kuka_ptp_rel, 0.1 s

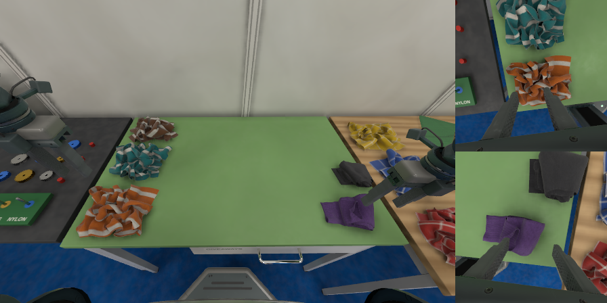R joints 89 93 -89 135 -89 88 -136, 353 -457 899, 0 4 -100, -3 -100 -4, 86. L joints 110 80 -93 134 104 -100 55, 390 408 999, 1 1 -100, 1 -100 -1, 50. Torso joints 643. Base. Head 0 48. Camera 132 0 1367, 67 0 -74, 0 -100 0

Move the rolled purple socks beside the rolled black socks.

R: PTP_REL {A1 -0.59, A2 0.85, A3 -0.58, A4 -0.79, A5 0.56, A6 -2.11, A7 -0.07}
R: GRIP(75.7)
